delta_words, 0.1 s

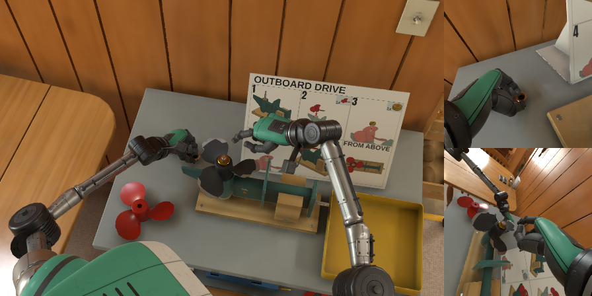R 85 1147 687, -14 99 9, -82 -17 54, 0, tips 33 78 95, 29 110 121, 6 40 64, -10 38 59, -22 37 55. L -91 1401 825, 46 88 -8, -20 2 -98, 11, tips 15 -28 124, 15 -63 125, 7 -44 66, -10 -40 59, -21 -40 53. Base. Camera 1417, 0 86 52, 100 1 0

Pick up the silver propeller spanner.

R right 0t499501500i500500500m500500499r500500500l501500500 L up 6 close 11t500493498i501507498m500500500r500499499l500499499 B500500500
